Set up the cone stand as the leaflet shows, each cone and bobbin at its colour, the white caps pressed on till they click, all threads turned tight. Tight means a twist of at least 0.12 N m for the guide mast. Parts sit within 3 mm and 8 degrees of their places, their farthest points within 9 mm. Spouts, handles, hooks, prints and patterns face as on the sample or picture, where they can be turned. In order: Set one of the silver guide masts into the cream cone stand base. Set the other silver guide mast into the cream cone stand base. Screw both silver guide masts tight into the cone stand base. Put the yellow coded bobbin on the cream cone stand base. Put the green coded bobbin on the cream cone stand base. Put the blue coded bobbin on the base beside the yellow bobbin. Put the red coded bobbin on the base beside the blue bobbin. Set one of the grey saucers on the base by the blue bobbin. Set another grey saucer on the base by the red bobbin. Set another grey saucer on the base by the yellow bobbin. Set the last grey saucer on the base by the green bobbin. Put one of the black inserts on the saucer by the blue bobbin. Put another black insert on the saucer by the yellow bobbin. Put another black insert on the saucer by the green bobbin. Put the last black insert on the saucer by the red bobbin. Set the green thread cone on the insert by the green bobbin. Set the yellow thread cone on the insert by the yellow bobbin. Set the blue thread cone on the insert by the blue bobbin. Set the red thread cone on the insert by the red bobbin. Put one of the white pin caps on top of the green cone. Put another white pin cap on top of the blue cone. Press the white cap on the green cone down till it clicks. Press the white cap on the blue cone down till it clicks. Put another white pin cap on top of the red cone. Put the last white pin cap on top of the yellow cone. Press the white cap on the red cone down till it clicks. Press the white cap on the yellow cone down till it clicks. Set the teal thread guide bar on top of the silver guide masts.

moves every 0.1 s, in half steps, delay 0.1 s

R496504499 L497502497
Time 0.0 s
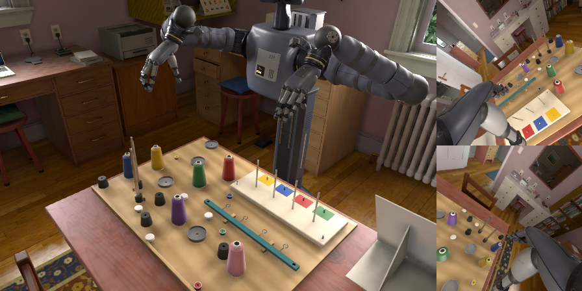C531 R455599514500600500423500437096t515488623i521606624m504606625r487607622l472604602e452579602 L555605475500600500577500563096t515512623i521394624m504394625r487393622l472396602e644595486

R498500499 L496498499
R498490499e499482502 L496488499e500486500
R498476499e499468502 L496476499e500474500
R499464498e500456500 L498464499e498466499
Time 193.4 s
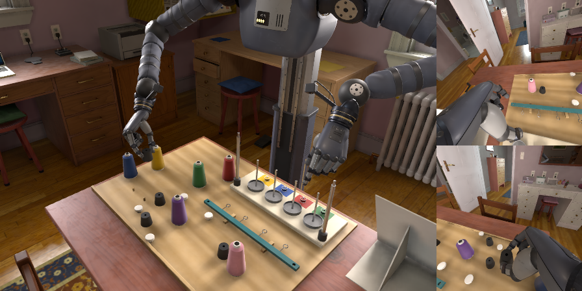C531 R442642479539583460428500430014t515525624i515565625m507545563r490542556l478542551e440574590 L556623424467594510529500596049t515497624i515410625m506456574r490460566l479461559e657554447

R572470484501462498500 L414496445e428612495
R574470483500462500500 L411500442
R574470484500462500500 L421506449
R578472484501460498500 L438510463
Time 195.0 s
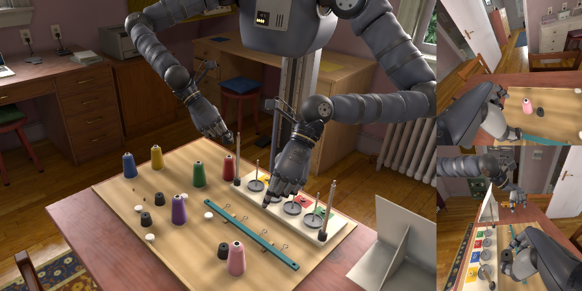C531 R509621468553583518532500405014t515525624i515565625m507545563r490542556l478542551e433561546 L531626407467594510529500596049t515497624i515410625m506456574r490460566l479461559e633585446

R585482482500462500500e537506419
R589482483500462500500e546510418
R593482482500468500500e549502419
R595482482498474499500e550496423
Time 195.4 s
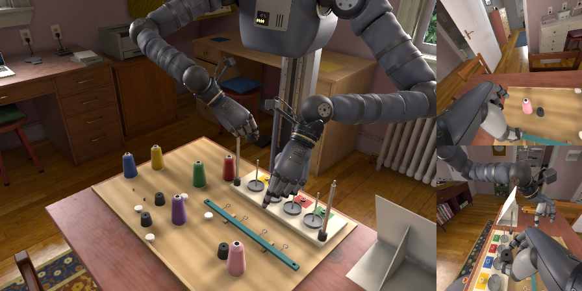C531 R527616465546583532557501418014t515525624i515565625m507545563r490542556l478542551e442563529 L530626407467594510529500596049t515497624i515410625m506456574r490460566l479461559e633585446

R577486487498484499500
R550490492500494500500
R525496495
R509500498
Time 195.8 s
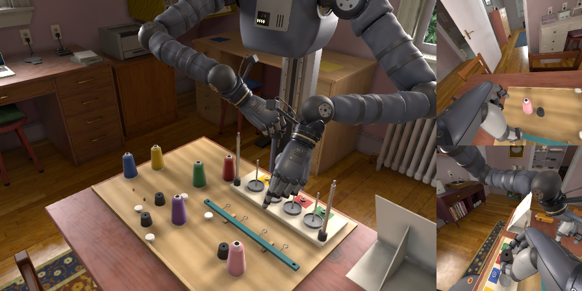C531 R543613462541583538568500426014t515525624i515565625m507545563r490542556l478542551e451562516 L531626407467594510529500596049t515497624i515410625m506456574r490460566l479461559e633585446

hold
hold
hold
R500506500 L500508500
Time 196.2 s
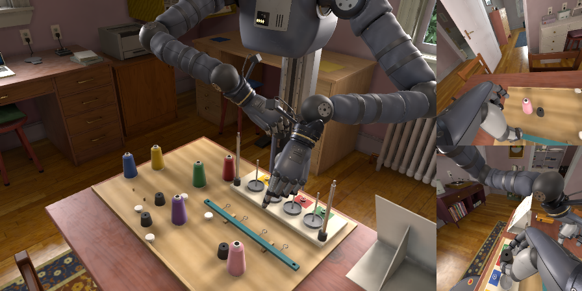C531 R545613462541583538567500426014t515525624i515565625m507545563r490542556l478542551e451562516 L530626407467594510529500596049t515497624i515410625m506456574r490460566l479461559e633585446

R499518502e498514499 L500520500e501512496
R499534502e498530499 L499534502e501530496
R498548499e500542500 L500546500e501542498
R499556498e502548501 L500556500e499544502
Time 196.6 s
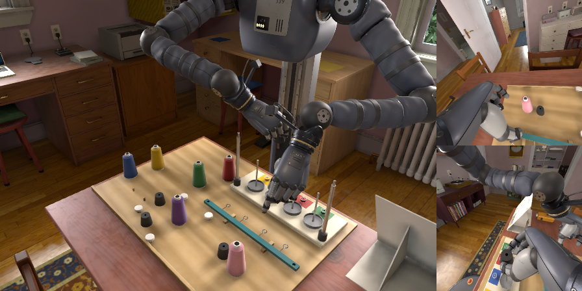C531 R545618462541583538567500426014t515525624i515565625m507545563r490542556l478542551e451566516 L531631407467594510529500596049t515497624i515410625m506456574r490460566l479461559e633588445

R500554500e502546501 L500556500e499544502
R501546502e500540500 L500546500e500542500
R499540502e499536498 L500540500e501538498
R500540500e499536498 L499540502e501538498
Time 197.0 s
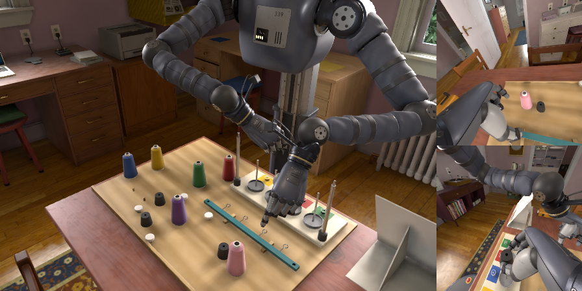C531 R545628462541583538567500426014t515525624i515565625m507545563r490542556l478542551e452576516 L531642407467594510529500596049t515497624i515410625m506456574r490460566l479461559e633598446

R500542500e499538498 L500542500e501540498
R500544500e498540499 L500544500e501542498
R500540500e498538499 L500542500e501540498
R500532500e497532497 L500532500e502536494
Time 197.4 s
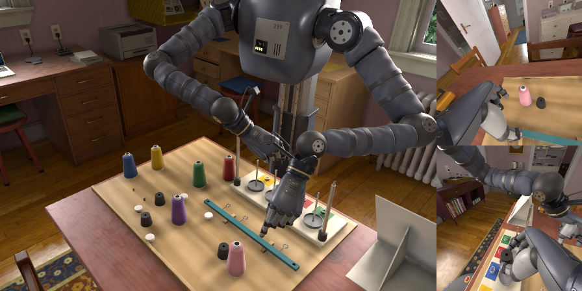C531 R545637462541583538567500426014t515525624i515565625m507545563r490542556l478542551e452585516 L531651407467594510529500596049t515497624i515410625m506456574r490460566l479461559e633607446

R500518500e497518497 L500516500e502520494
Le501506496
hold
hold
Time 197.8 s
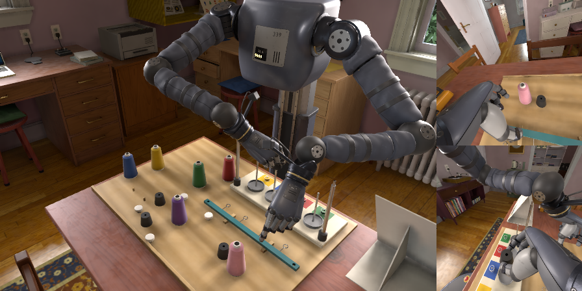C531 R545640462541583538567500426014t515525624i515565625m507545563r490542556l478542551e451590516 L531653407467594510529500596049t515497624i515410625m506456574r490460566l479461559e633612445

R500508500
R500510500
R502514501
R502514499
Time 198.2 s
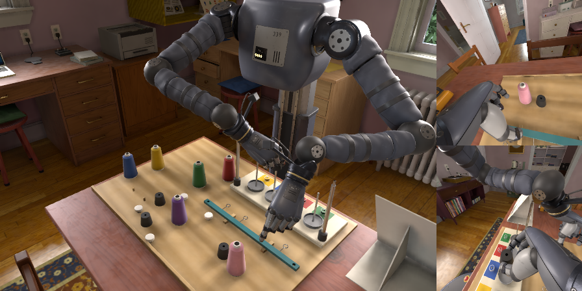C531 R545641462541583538567500426014t515525624i515565625m507545563r490542556l478542551e451590516 L531654407467594510529500596049t515497624i515410625m506456574r490460566l479461559e633612445

R502516501
R500518500
R500532500
R500546500
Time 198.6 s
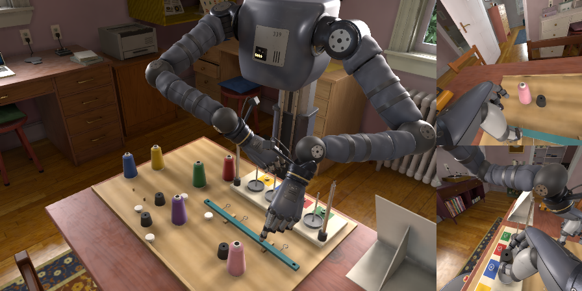C531 R545644462541583538567500426014t515525624i515565625m507545563r490542556l478542551e452592516 L531654407467594510529500596049t515497624i515410625m506456574r490460566l479461559e633612445

R500566500
R500580500e521536506
R500584500
R498578499
